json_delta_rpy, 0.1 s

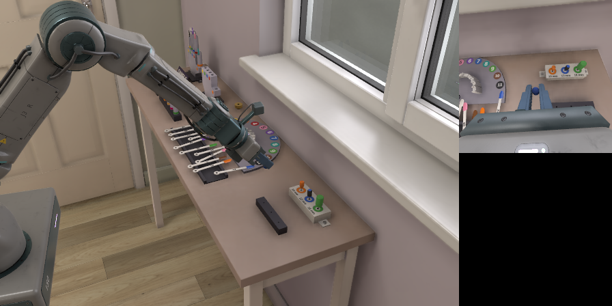R 706 138 105, 64 14 -76, 21 -98 -1, 14. Camera 419 -785 772, 17 82 -55, 97 -22 -3

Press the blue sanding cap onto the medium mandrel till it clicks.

{"arm": {"position": {"x": 17.2, "y": -14.5, "z": 0.2}, "rotation": {"roll": 0.0, "pitch": 0.2, "yaw": -1.6}, "grip": 0.08}}
